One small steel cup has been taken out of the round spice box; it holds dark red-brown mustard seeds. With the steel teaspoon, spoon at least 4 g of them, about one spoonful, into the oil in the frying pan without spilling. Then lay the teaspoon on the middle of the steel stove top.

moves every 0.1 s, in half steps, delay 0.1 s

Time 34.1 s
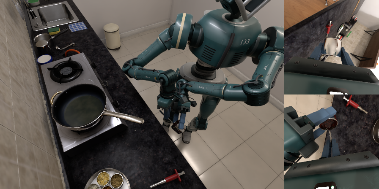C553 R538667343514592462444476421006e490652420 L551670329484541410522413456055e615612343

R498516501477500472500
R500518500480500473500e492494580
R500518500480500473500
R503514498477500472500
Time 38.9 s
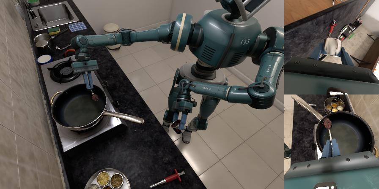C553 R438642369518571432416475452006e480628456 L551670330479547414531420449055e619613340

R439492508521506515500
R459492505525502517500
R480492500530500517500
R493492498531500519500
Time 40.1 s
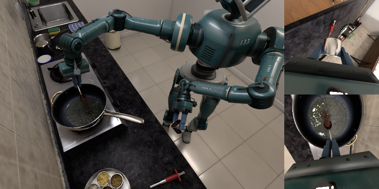C553 R430638367480598491425479438006e474593440 L551670330479547414531420449055e619613340

R508496487531500519500e505458446
R508498487530500517500
R506498488526500515500
R506498491521500512500
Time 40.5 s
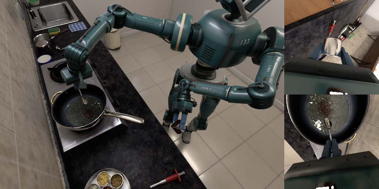C553 R432637364468594512427483434006e476584428 L551670330479547414531420449055e619613340

R504500495514500509500
R502500496509500506500
hold
R502498499501500502500
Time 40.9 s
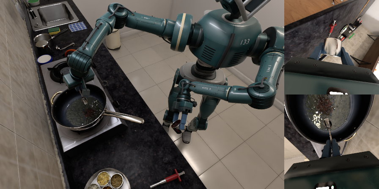C553 R433637363463591519428485433006e477582424 L551670330479547414531420449055e619613340

R500500500
R500500500
hold
hold
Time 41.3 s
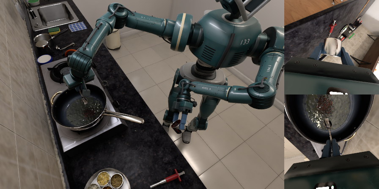C553 R433637363463591519428485433006e477582424 L551670330479547414531420449055e619613340

R500500500498500497500
R501500502494500495500
R501500504488500491500
R503500508483500490500
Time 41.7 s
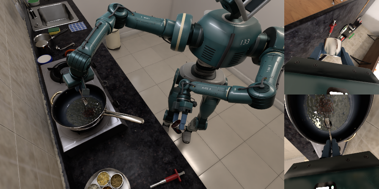C553 R433637364466593515427485433006e476583426 L551670330479547414531420449055e619613340

R503500510476500485500
R504500512471500481500
R506502511469500481500
R507502510469500481500
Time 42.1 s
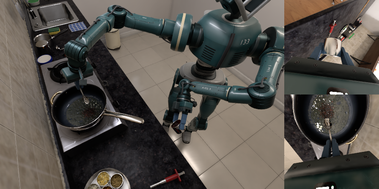C553 R434637366478597496425481437006e474591437 L551670330479547414531420449055e619613340

R507502510469500481500
R506504508469500481500
R510506507467500479500
R518506504469498481500
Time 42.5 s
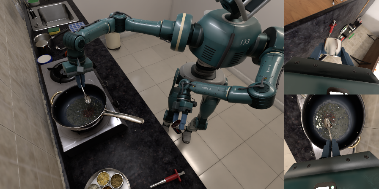C553 R435638368492596473422477442006e474604447 L551670330479547414531420449055e619613340

R533506501469496481500
R548506497471494481500
R566506496474492482500e519572529
R583508491476490481500e523570528
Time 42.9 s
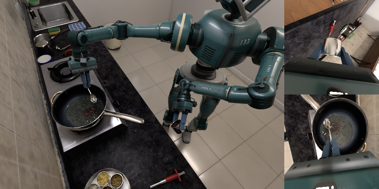C553 R445639368506588453421475443006e477620453 L551670330479547414531420449055e619613340

R595510487476490481500e526570525
R602508484476488481500e528568521
R604510485479486485500e529560519
R604512485483486488500
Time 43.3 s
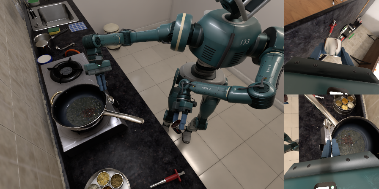C553 R466641365521577440423475441006e483634458 L551670330479547414531420449055e619613340

R604516483488488491500
R604516483492486493500
R604518483499486498500
R601520485502486503500
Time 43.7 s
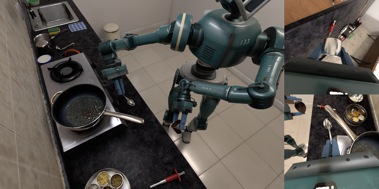C553 R488645361530573439428475435006e487640460 L551670330479547414531420449055e619613340

R600522483506486505500e489482498
R598522485509488508500
R592524484512490513500
R585522484515492516500
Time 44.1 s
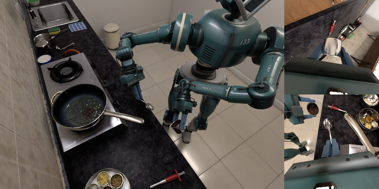C553 R509650358530579446436475428006e483634457 L551670330479547414531420449055e619613340

R564518485514494515500
R543514488508496511500
R530512490506498508500
R526512491507498510500
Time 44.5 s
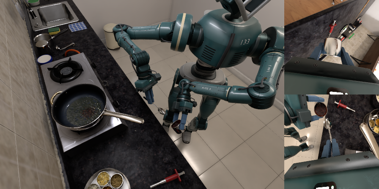C553 R520653355524585453440475424006e475613449 L551670330479547414531420449055e619613340

R528514487508500511500e497320432
R536518478508500511500
R539522476508498507500
R533518478504498505500e509474428
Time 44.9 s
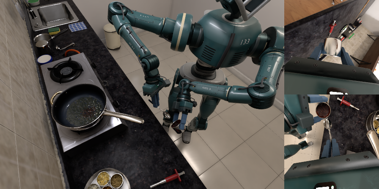C553 R527657352517590459443475422006e477581432 L551670330479547414531420449055e619613340

R524512482502498503500e488546464
R512508489e480574490
Re488554501
R497500500498502501500
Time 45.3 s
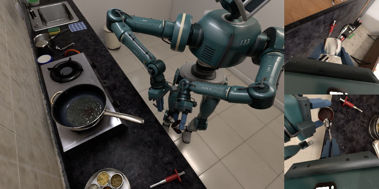C553 R530659349517590460444476421006e474591427 L551670330479547414531420449055e619613340

hold
hold
hold
hold
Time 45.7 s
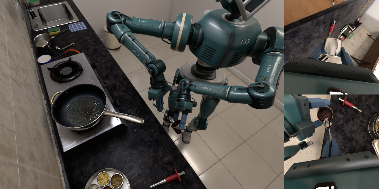C553 R530659349516590460443475422006e474591427 L551670330479547414531420449055e619613340

hold
hold
hold
hold
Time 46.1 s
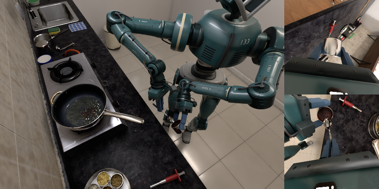C553 R530659349516590460443475422006e474591427 L551670330479547414531420449055e619613340

hold
hold
hold
hold
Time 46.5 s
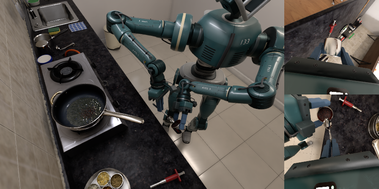C553 R530659349516590460443475422006e474591427 L551670330479547414531420449055e619613340

hold
hold
hold
hold
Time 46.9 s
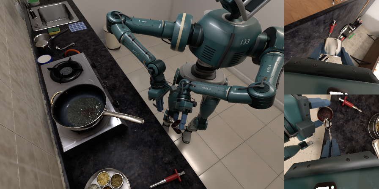C553 R530659349516590460443475422006e474591427 L551670330479547414531420449055e619613340

hold
hold
hold
hold
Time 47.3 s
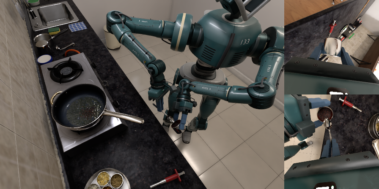C553 R530659349516590460443475422006e474591427 L551670330479547414531420449055e619613340

hold
hold
hold
hold
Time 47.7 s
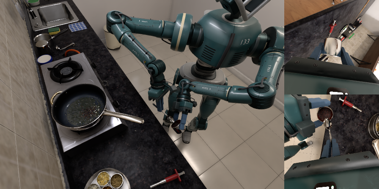C553 R530659349516590460443475422006e474591427 L551670330479547414531420449055e619613340

hold
hold
hold
hold
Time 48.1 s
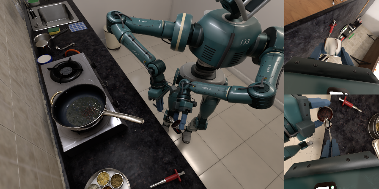C553 R530659349516590460443475422006e474591427 L551670330479547414531420449055e619613340

hold
hold
hold
hold
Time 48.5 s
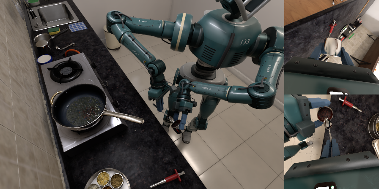C553 R530659349516590460443475422006e474591427 L551670330479547414531420449055e619613340

hold
hold
hold
hold
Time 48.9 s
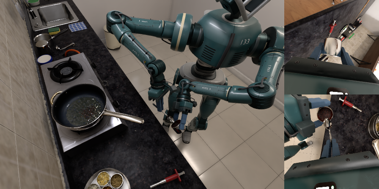C553 R530659349516590460443475422006e474591427 L551670330479547414531420449055e619613340

hold
hold
hold
hold
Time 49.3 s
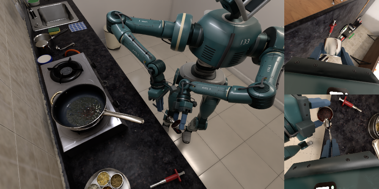C553 R530659349516590460443475422006e474591427 L551670330479547414531420449055e619613340

hold
hold
hold
hold
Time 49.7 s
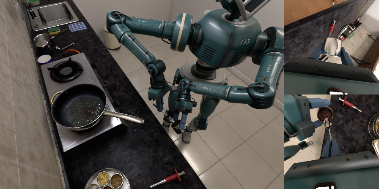C553 R530659349516590460443475422006e474591427 L551670330479547414531420449055e619613340

hold
hold
hold
hold
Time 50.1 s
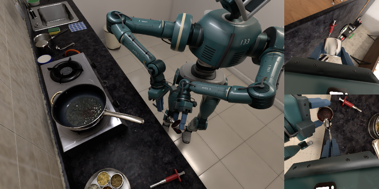C553 R530659349516590460443475422006e474591427 L551670330479547414531420449055e619613340

hold
hold
hold
hold
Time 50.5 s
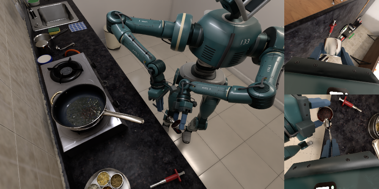C553 R530659349516590460443475422006e474591427 L551670330479547414531420449055e619613340

hold
hold
hold
hold
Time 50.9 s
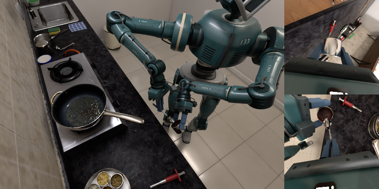C553 R530659349516590460443475422006e474591427 L551670330479547414531420449055e619613340

hold
hold
hold
hold
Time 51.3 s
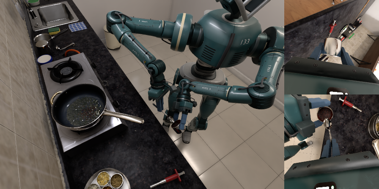C553 R530659349516590460443475422006e474591427 L551670330479547414531420449055e619613340

hold
hold
hold
hold
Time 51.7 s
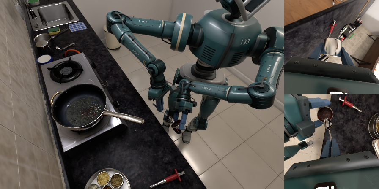C553 R530659349516590460443475422006e474591427 L551670330479547414531420449055e619613340

hold
hold
hold
hold
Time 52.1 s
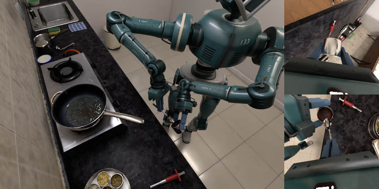C553 R530659349516590460443475422006e474591427 L551670330479547414531420449055e619613340

hold
hold
hold
hold
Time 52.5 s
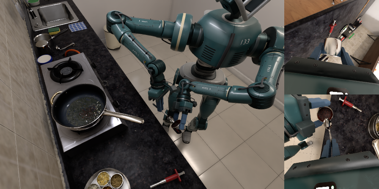C553 R530659349516590460443475422006e474591427 L551670330479547414531420449055e619613340

hold
hold
hold
hold
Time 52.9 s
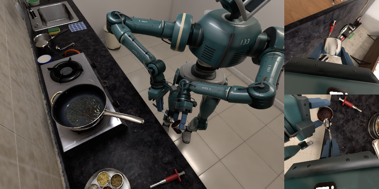C553 R530659349516590460443475422006e474591427 L551670330479547414531420449055e619613340

hold
hold
hold
hold
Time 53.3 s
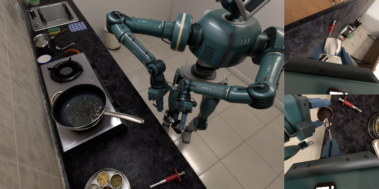C553 R530659349516590460443475422006e474591427 L551670330479547414531420449055e619613340

hold
hold
hold
hold
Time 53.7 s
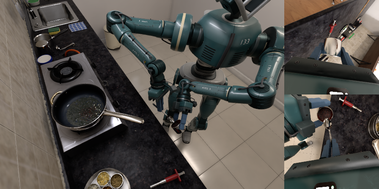C553 R530659349516590460443475422006e474591427 L551670330479547414531420449055e619613340

hold
hold
hold
hold
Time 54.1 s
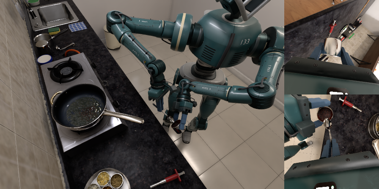C553 R530659349516590460443475422006e474591427 L551670330479547414531420449055e619613340

hold
hold
hold
hold
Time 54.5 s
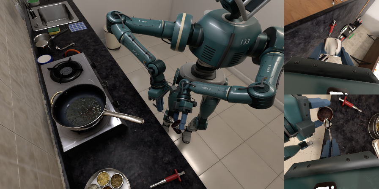C553 R530659349516590460443475422006e474591427 L551670330479547414531420449055e619613340

hold
R498504501496500495500
R494508505492500489500
R489514508485500479500e494544566
